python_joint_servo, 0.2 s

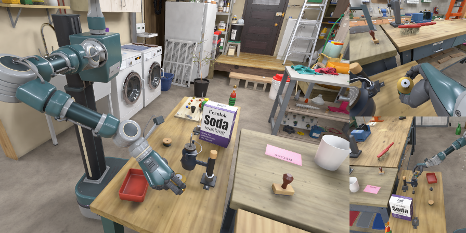R joints 16 95 -46 105 -154 28 -50, 508 -483 76, 50 32 -80, 55 -84 0, 39, tips 15 19 124, 24 73 125, 6 73 125, -11 43 56, -22 42 51. Torso joints 606. Camera 539 -923 558, -10 87 -49, 99 14 5
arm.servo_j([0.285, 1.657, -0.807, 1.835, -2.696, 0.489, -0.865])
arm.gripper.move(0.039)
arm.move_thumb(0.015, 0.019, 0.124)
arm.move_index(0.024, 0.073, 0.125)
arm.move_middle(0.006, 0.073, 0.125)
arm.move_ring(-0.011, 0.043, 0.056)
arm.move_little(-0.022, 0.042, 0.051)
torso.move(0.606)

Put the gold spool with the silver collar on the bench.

arm.servo_j([0.269, 1.595, -0.842, 1.776, -2.806, 0.446, -0.813])
arm.gripper.move(0.024)
arm.move_thumb(0.017, 0.030, 0.122)
arm.move_index(0.024, 0.067, 0.124)
arm.move_middle(0.006, 0.068, 0.124)
arm.move_ring(-0.010, 0.043, 0.056)
